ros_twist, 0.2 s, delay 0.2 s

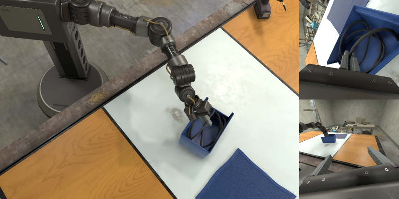R 443 -12 364, 46 87 -17, 88 -42 20, 110. L 475 891 156, 33 63 -70, -8 -72 -69, 6. Camera 954 631 1312, -44 -1 -90, -11 99 4

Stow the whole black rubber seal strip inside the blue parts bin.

right_twist: {linear: {x: 0.000, y: 0.000, z: 0.000}, angular: {x: 0.00, y: 0.00, z: 0.00}}
right_gripper: {position: 0.110}
left_twist: {linear: {x: 0.000, y: -0.002, z: 0.000}, angular: {x: 0.00, y: 0.00, z: 0.00}}
left_gripper: {position: 0.042}
